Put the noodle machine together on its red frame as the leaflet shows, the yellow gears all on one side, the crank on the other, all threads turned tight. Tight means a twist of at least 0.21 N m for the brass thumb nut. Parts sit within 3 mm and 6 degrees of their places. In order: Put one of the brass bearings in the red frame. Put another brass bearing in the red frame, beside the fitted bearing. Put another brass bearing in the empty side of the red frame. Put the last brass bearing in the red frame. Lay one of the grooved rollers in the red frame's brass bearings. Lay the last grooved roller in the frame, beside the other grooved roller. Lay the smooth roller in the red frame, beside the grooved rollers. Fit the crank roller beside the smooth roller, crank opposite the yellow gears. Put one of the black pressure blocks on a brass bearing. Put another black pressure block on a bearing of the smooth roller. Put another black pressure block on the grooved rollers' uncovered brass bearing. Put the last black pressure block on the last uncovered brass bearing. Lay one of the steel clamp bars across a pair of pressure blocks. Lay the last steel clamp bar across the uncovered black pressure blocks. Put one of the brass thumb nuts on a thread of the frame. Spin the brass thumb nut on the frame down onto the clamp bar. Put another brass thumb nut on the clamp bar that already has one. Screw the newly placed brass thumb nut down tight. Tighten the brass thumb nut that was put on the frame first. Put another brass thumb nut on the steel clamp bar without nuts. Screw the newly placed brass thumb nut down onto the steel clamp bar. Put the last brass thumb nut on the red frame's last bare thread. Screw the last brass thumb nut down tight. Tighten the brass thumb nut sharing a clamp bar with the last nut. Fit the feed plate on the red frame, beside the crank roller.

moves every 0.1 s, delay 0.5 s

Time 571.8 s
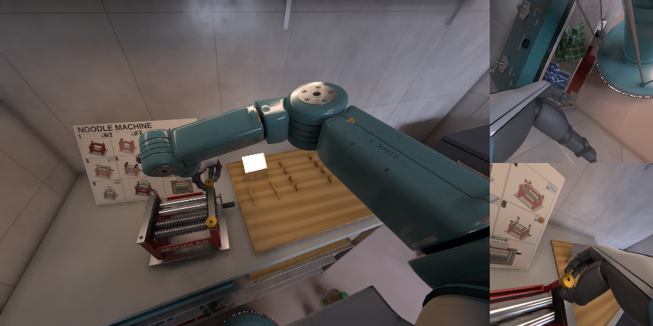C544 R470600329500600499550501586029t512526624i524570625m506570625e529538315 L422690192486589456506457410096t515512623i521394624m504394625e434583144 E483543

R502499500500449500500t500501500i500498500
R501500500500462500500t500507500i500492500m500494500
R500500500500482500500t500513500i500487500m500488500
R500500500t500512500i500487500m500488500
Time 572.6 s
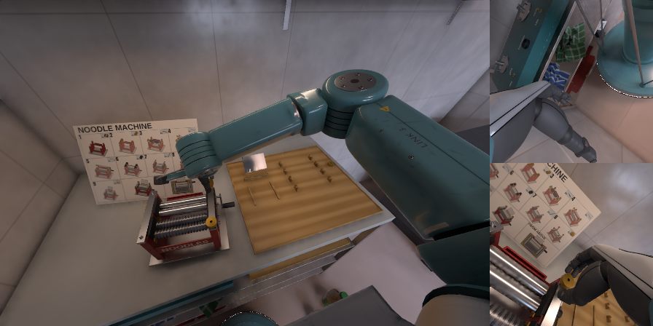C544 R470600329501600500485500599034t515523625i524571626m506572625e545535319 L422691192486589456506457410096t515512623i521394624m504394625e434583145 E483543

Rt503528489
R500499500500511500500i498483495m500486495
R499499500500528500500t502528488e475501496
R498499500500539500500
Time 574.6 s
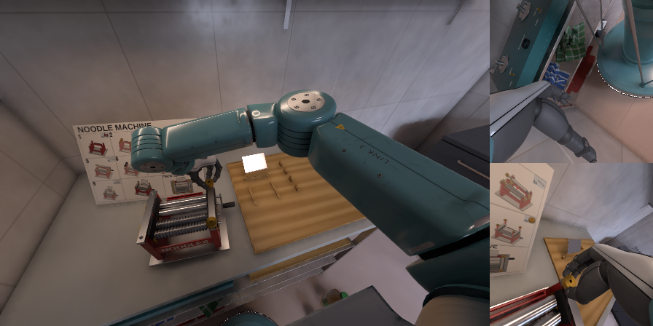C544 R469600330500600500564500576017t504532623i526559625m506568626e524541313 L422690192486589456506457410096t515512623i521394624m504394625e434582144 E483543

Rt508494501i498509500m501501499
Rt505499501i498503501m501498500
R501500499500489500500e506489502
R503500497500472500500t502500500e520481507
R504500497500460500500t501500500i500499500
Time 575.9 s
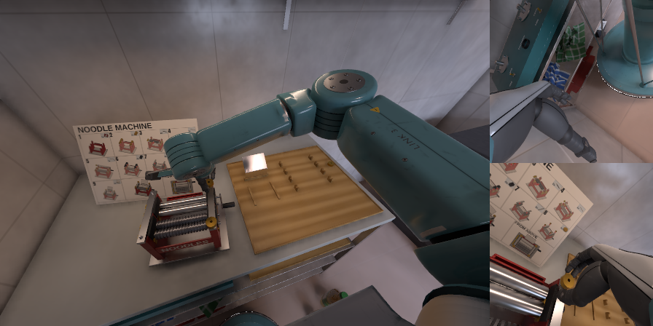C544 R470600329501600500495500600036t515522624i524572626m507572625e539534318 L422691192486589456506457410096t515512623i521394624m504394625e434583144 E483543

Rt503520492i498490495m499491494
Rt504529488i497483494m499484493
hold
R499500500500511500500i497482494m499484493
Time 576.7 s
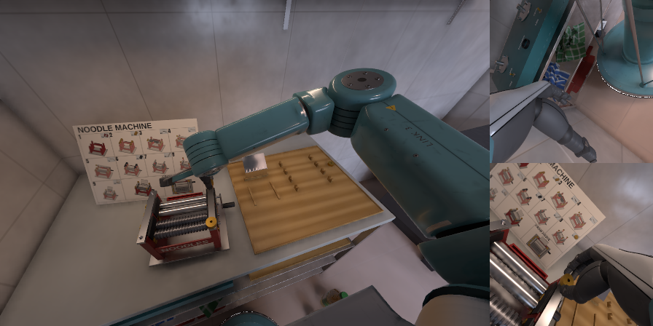C544 R471600329500600500474500597019t514531624i524565625m506564625e547534319 L422691192486589456506456410096t515512623i521394624m504394625e434583144 E483543

R500500501500543499500e466508488
R501500500500533499500i498490497m499480492
R501499499500517499500
Rt513528489i498492497m498479491
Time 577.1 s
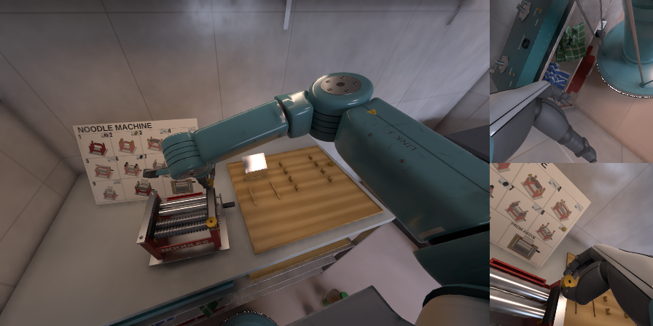C544 R470600330500600500516500599017t509531623i524561625m506565625e538535318 L422690192486589456506456410096t515512623i521394624m504394625e434582144 E483543

R502500499500502500500
Rt514527490
Rt507513497i499496499m498490497
Rt499500500i500500501m500500501
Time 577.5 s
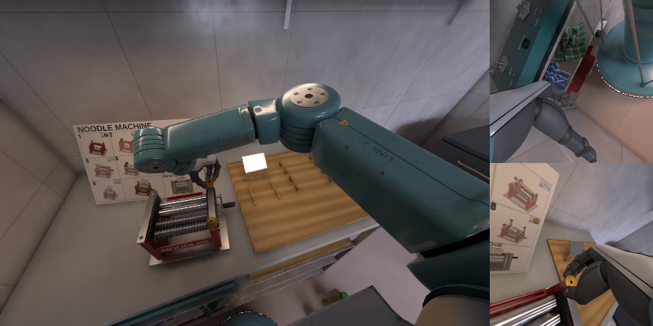C544 R469600330500600500561500579016t508532623i524558624m508567626e525538314 L422690192486589456506456410096t515512623i521394624m504394625e434582144 E483543

Rt500499500i500501500m500501500
Rt501499500i500502500m500502500
Rt501499499i500502499m500502499
R501500499t501497500i500503500m500503500
Rt504492500i500511500m499506499
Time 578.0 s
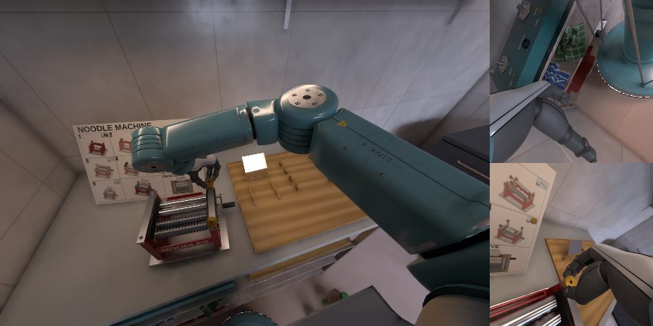C544 R469600330500600500562500578017t508531623i524558624m509567626e524539313 L422690192486589456506456410096t515512623i521394624m504394625e434582144 E483543

Rt505493501i500513500m498504499
Rt505496501i499511500m498500499
Rt504499501i499503500m499497500
R501499499500489500500i500498500m499497500e507489502
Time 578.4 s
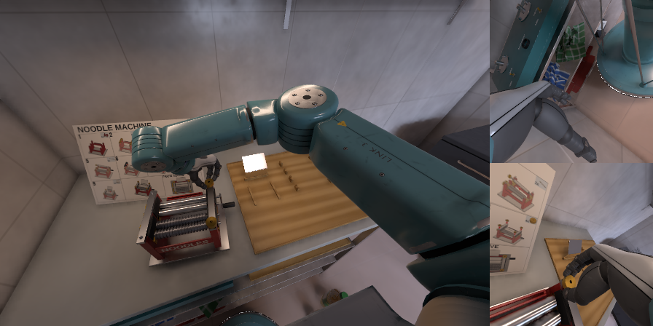C544 R469600330500600500563500578021t507529623i524560625m509570626e524539313 L422690192486589456506457410096t515512623i521394624m504394625e434582144 E483543

R503500498500472500500
R504500497500461500500
R503500498500457500500
R501500500500457500500
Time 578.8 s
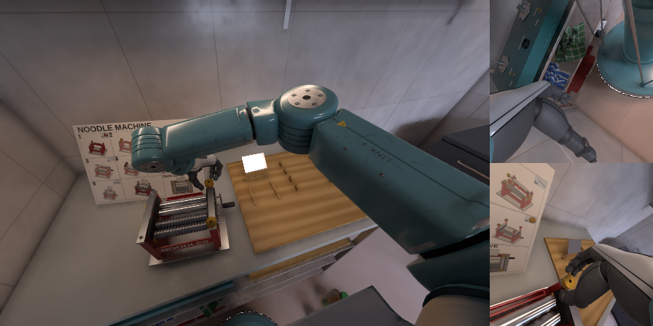C544 R469600330500600500563500577036t512522623i524572625m508575625e524539313 L422690192486589456506457410096t515512623i521394624m504394625e434582144 E483543

R501500500499457500500i500501500
R501500500499468500500t500505500i500495500m500494500e530497505
R500499500500486501500t500511500i500490500m500489500
R499500500t500511500i500489500m500488500
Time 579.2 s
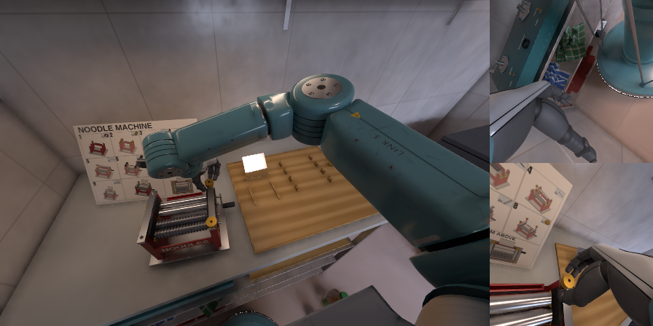C544 R470600330500600500541500591035t515522624i524572625m506572625e532535316 L422691192486589456506457410096t515512623i521394624m504394625e434583145 E483543

Rt500508500i500497500m500499499
Rt501507498i499498499m500497498
Rt503519493i498493497m499491495
Rt503523490i498488496m499486494
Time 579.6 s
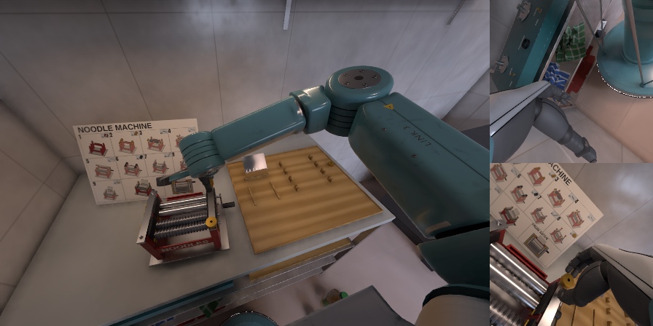C544 R471600329501600500476500597033t515523624i524571625m506570625e546533319 L422691192486589456506457410096t515512623i521394624m504394625e434583144 E483543

R500500500t502517493i498490497m500489495
R499500500500511500500t503519493i498488497m500487496
R498500500500528500500e474501496
R497499500500539500500t504522493
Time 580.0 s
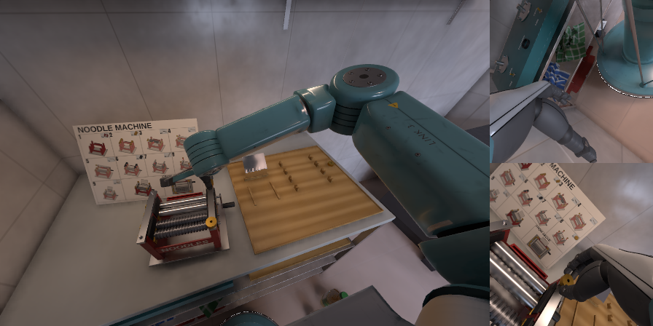C544 R470600329500600500473500596021t515530625i524566626m506566626e547533319 L422690192486589456506457410096t515512623i521394624m504394625e434583144 E483543

R497500501500542500500t507525491i498487496m499485494
R498500501500543500500t510528489m499483493e465510490
R498499502500543500500t514530488i497489496m499482492
R498499501500533499500t517530488i497490496m499481491
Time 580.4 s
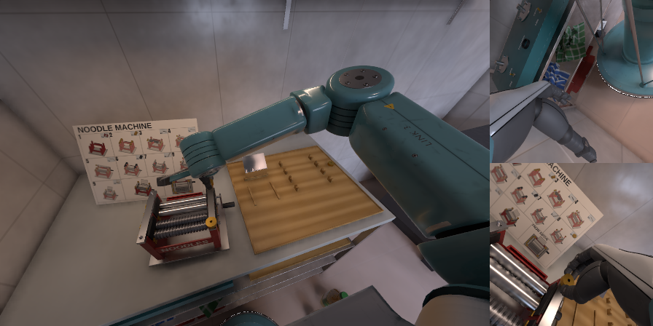C544 R470600329500600500479500598019t514531623i524565625m506565625e545533319 L422690192486589456506457410096t515512623i521394624m504394625e434583144 E483543

R500500500500516499500i498492497m499479490
hold
hold
Rt514528489i498493497m500479490
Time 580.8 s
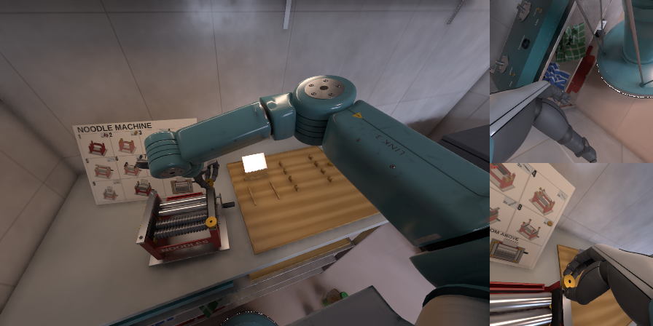C544 R469600330499600500544500590017t505532623i524560624m506566626e531536316 L422690192486589456506456410096t515512623i521394624m504394625e434582144 E483543

Rt507514496i499497499m500489496
Rt499500500i499500500m499500500
Rt500499500i500501500m499501500
R501500499t500499500i500502500m500501500
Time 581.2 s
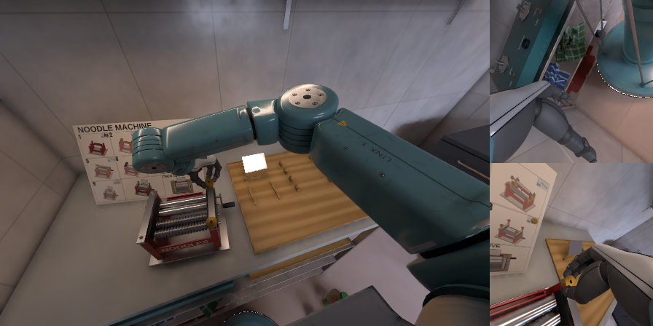C544 R469600330500600500562500579016t509532623i524559624m505568626e524539313 L422690192486589456506457410096t515512623i521394624m504394625e434583144 E483543

R501500499t501498500i500502500m500502500
Rt501497500i500503500m500503500
Rt504492500i500509500m500505499
Rt505493501i500510501m501502499
Rt505495501i499509501m501499499
Ri500503501
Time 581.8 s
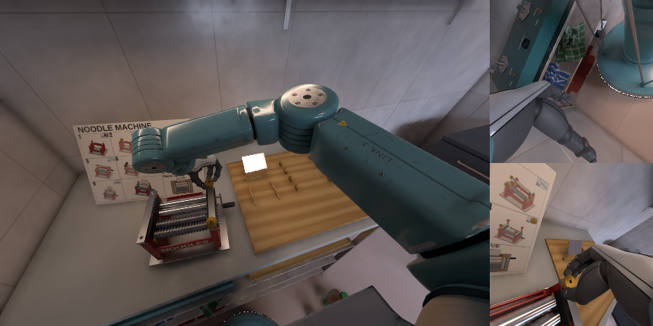C544 R469600330500600500562500578021t508530623i524562624m506570627e524539313 L422690192486589456506457410096t515512623i521394624m504394625e434583144 E483543

R500498500t502500500i500499500
R500495500
R500488500i500499500
R500481500
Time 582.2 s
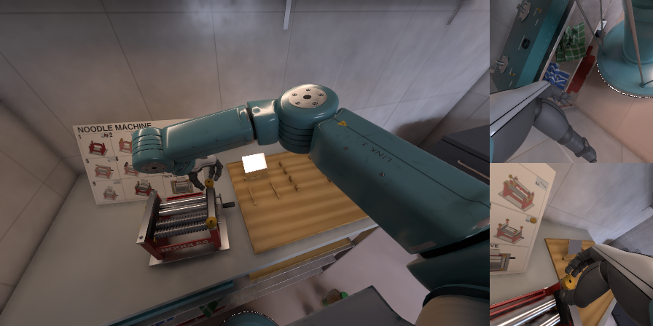C544 R469600330500600500562500578034t511523624i524570625m506574626e524539313 L422690192486589456506457410096t515512623i521394624m504394625e434583144 E483543

R500479500
R500482500
R500490500e500492499
Re500494499
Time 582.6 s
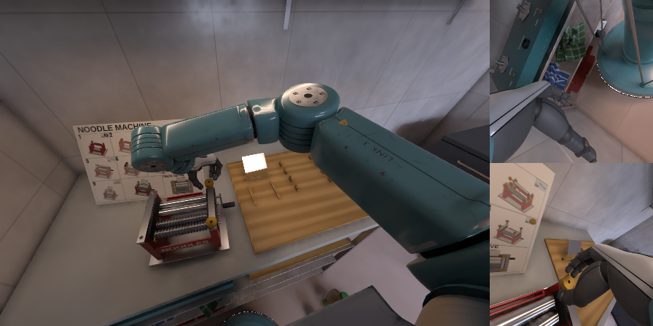C544 R469599330500600500562500578035t515522624i524572625m507572626e524538313 L422690192486589456506457410096t515512623i521394624m504394625e434583144 E483543

hold
R500500500
hold
B500499505
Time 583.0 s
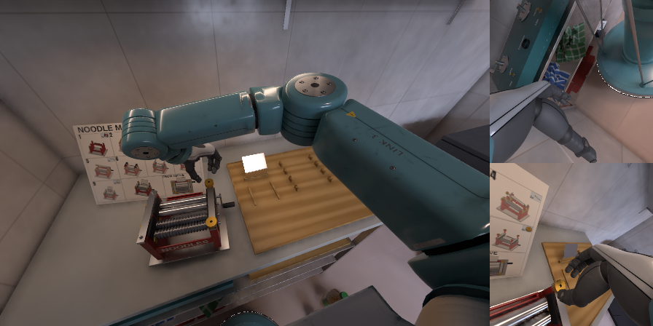C544 R469591330500600500562500578035t515522624i524572625m507572626e525534313 L422690192486589456506457410096t515512623i521394624m504394625e434583144 E483543

B499497516
B498494532
B498491546
B498489557
B497488564
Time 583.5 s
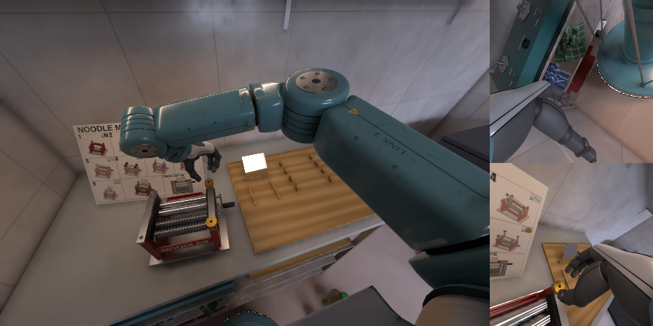C544 R469590330500600500562500578035t515522624i524572625m507572626e525533313 L422690192486589456506457410096t515512623i521394624m504394625e434582144 E483543

B497488567
B497488566
B497489561
B498490551
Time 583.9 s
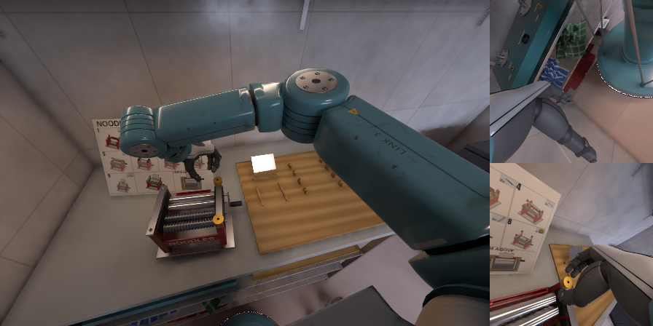C544 R469590330500600500562500578035t515522624i524572625m507572626e524533313 L422690192486589456506457410096t515512623i521394624m504394625e436582143 E483543

B498492538
B499496524
hold
hold
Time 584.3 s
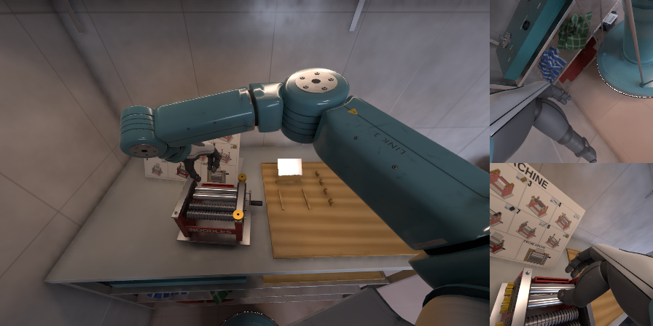C544 R469590330500600500562500578035t515522624i524572625m507572626e523533314 L422690192486589456506457410096t515512623i521394624m504394625e437582143 E483543

hold
hold
hold
hold
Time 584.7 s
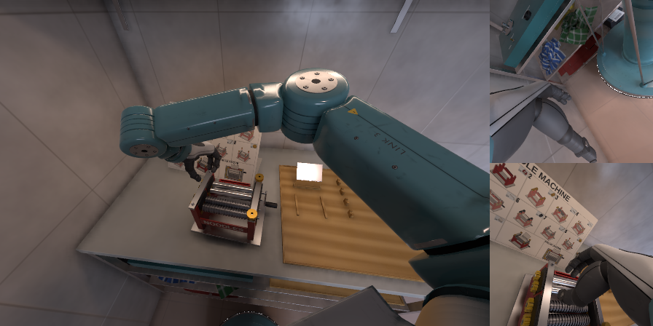C544 R469590330500600500562500578035t515522624i524572625m507572626e525533313 L421690192486589456506457410096t515512623i521394624m504394625e434582144 E483543

E497501
E479501
E450502
E424503
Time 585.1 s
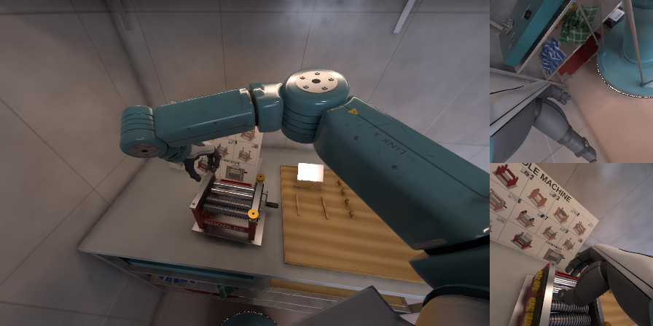C544 R469590330500600500562500578035t515522624i524572625m507572625e525533313 L422690192486589456506457410096t515512623i521394624m504394625e434582144 E483543

E416503
E430503
hold
hold
hold
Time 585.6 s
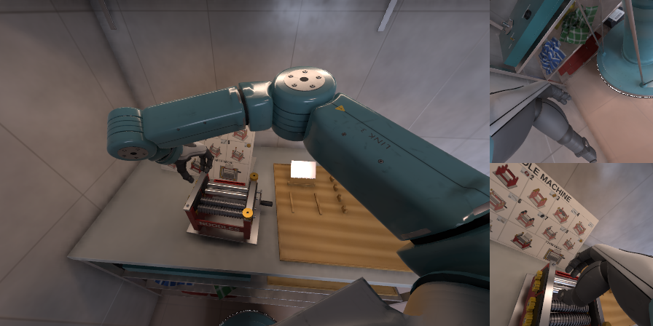C544 R461590327500600500555500583035t515522624i524572625m507572626e518533315 L425690185489589455514457411096t515512623i521394624m504394625e441582139 E478544

hold
hold
hold
hold
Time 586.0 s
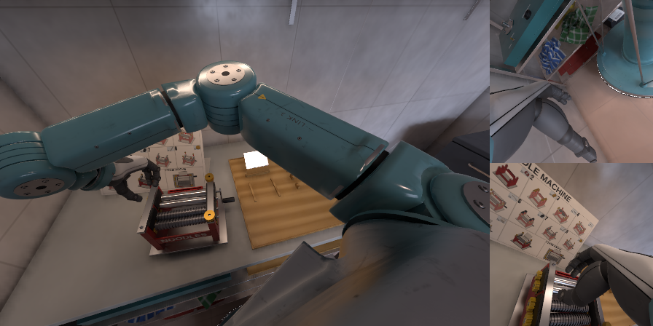C545 R432590311500600500527500596035t515522624i524572625m507572626e490532317 L442690165504589454541457420096t515512623i521394624m504394625e471582126 E460544

R505498503
R511497506500501500500t500497500i500502500m500502500e508492507
R521496513500503500500e517480512
R530496519500504500500i500502500e524475516
R539498526500505500500e533478522
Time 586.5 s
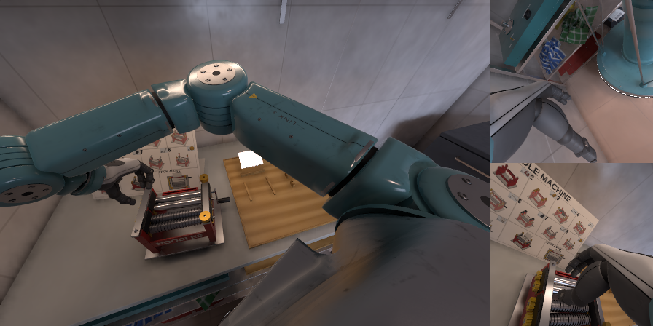C545 R430590310500600500525500597035t515522624i524572625m507572626e488532317 L443690164505589454542457420096t515512623i521394624m504394625e474582126 E459545

R544501530500506500500e539491527
R546504532499507499500
R545505534499509499500
R543506535500510500500
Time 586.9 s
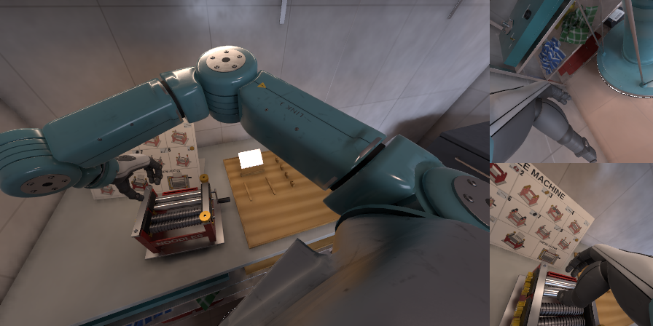C545 R437589314500600500528500596039t515519624i524574625m507574626e492528320 L443690164505589454542457420096t515512623i521394624m504394625e474582126 E459545

R542507536501510500500
R540508537500511499500e540504514
R539510538500512499500e536503510
R537512539500513499500
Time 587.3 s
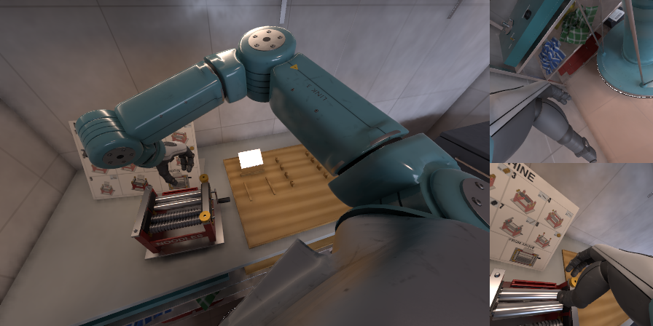C545 R455589326500600500536500593040t515519624i524574625m507574626e508524330 L443690164505589454542457420096t515512623i521394624m504394625e474582125 E459545

R536514540500514500500
R535516541500515500500
R534517542501515500500
R532517542501516500500e516508502
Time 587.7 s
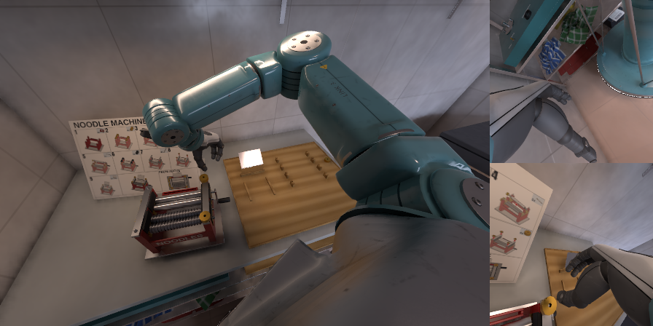C545 R473593342500600500551500586040t515519624i524574625m507574626e526526338 L443690164505589454542457420096t515512623i521394624m504394625e474582126 E459545

R531516543501517500500e512507501
R529515544501517500500
R528517545500518500500
R525522543500518500500
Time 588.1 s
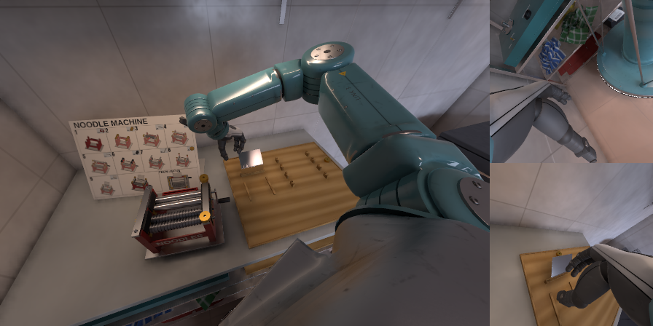C545 R489599360500600499568501573040t515519624i524574625m507574626e540530341 L443690164505589454542457420096t515512623i521394624m504394625e473582126 E459545

R521526539501516500500
R516529531501513499500
R511529524501510500500
R506523516501506500500
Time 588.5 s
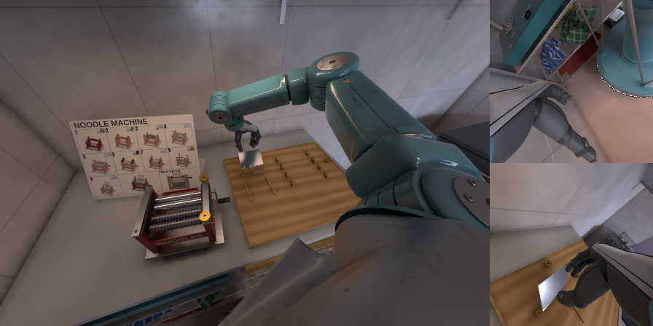C545 R500605376499600500582501557040t515519624i524574625m507574626e545534342 L443690164505589454542457420096t515512623i521394624m504394625e474582126 E459545

R503515509501504500500
R501507503
hold
hold
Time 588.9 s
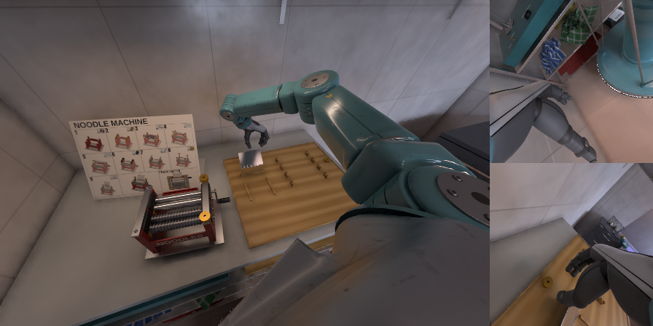C545 R511618394500600499594500534040t515519624i524574625m507574626e540543343 L443690164505589454542457420096t515512623i521394624m504394625e473582126 E459545

hold
hold
hold
R500505500
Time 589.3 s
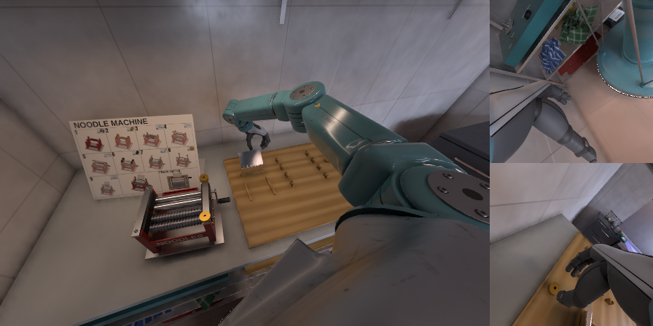C545 R512623398500600500596500528040t515519624i524574625m507574626e536549342 L443690164505589454542457420096t515512623i521394624m504394625e474582126 E459545

R500510500
R499517500
R499522500
R500523499e492511498
R500520499
R500513500
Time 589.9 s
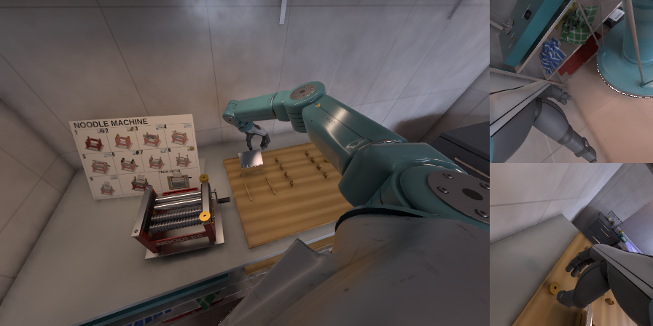C545 R512623398500600500596500529040t515519624i524574625m507574626e536549342 L443690164505589454542457420096t515512623i521394624m504394625e474582126 E459545

R500508500
hold
hold
hold
